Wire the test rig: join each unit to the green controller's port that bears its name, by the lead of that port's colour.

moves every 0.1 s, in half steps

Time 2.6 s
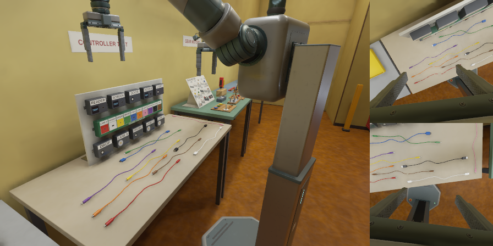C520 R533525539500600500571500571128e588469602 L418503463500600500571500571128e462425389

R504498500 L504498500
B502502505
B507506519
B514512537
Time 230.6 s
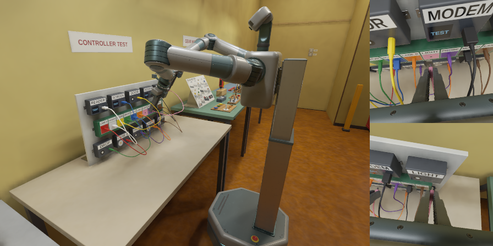C520 R468558589456586524548500588010e549475637 L445584545456587523546500589010e475496450

R491512505 L478528519
R496506505 L491516512
hold
hold
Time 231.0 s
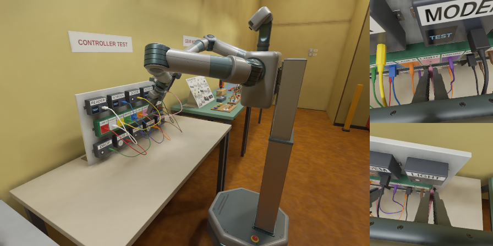C520 R467560590456586524548500588010e548477637 L442588548456587524548500588010e474499452

hold
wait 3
R506498503 L505496504
hold
hold
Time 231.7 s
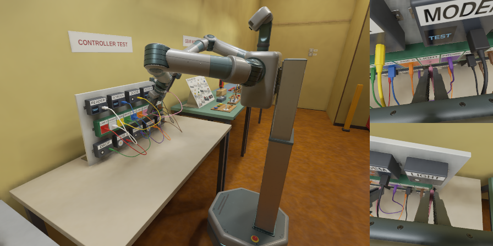C520 R467560590456586524548500588010e549477637 L442588548456587524548500588010e474499453

hold
R503498501
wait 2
R499498503 L503498501
R497496504 L503500501500502500500
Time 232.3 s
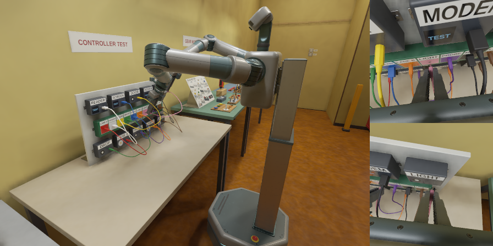C520 R467560590456586524548500588010e548477637 L442588548456587524548500588010e474499453

R494496506500502500500 L500500500
R492494507 L498500501
R490496508 L495498503501500502500
R490496508 L494498506
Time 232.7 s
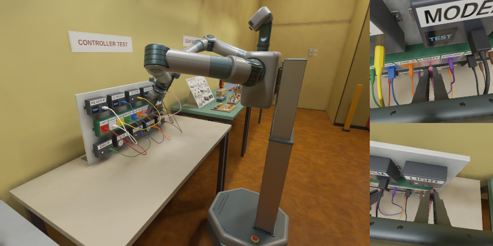C520 R465560591456586524548500588010e548477637 L441588548456587524549500587010e474499452

R489498508 L489498508
R486498512 L485498510
R483498514 L482496512
R475498516500500500500 L476496515e495496521
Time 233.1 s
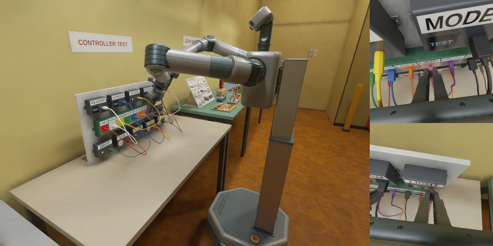C520 R463559592457587524548500588010e548478637 L440588549457587524549500587010e473499454

R473498517 L473496517
R471498518 L471498518
R476498515 L474498514
R478498514 L477498512
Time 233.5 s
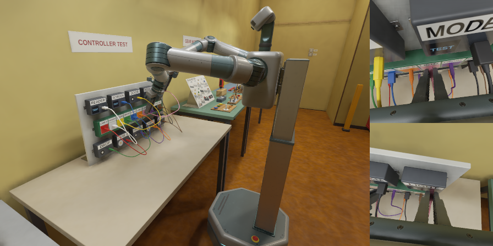C520 R462559593459588523548499588010e547480636 L439588550458588523548500588010e473499456

R487498509 L486498508
R497498504 L496498502
R504498500 L504498498
R509498500 L508498498
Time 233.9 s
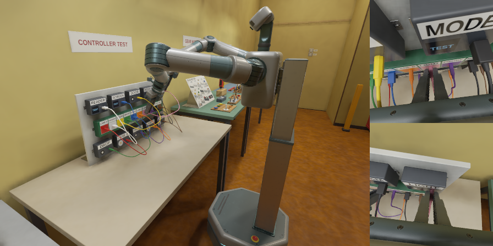C520 R462559593457587524548500588010e547479637 L439588550457587524548500587010e473499455

R509498500 L508498498
hold
hold
hold
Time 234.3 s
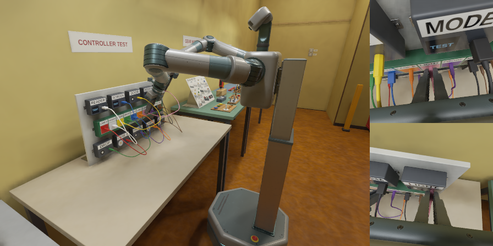C520 R462560593456587524548500588010e548478637 L439588550456586525549500587010e473499454

R507498501500500500514 L506498499500500500514
hold
R506496499
hold
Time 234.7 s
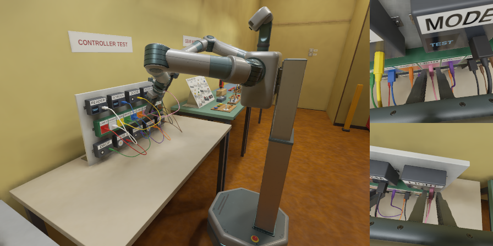C520 R463559593456586524548500588024e548478637 L439588549456586525549500587024e473499453

R506494499 L504494500
R510490497 L511486496
R523476492 L524470489
R535460485 L543450479
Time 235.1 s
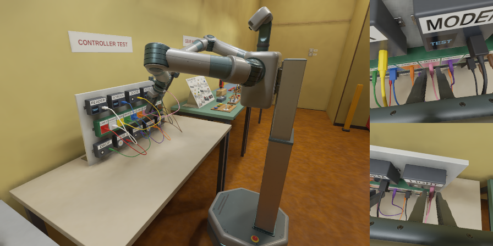C520 R465557592456587524548500588024e548477637 L441586548456586525549500587024e474498452

R553452485499500498500 L562434464499500498500e520464457
R568458488 L579426448e527460442
R582476501498500496500e532468526 L589430429498500496500e538466427
R591498516497500495500 L592440409497500495500e545478407
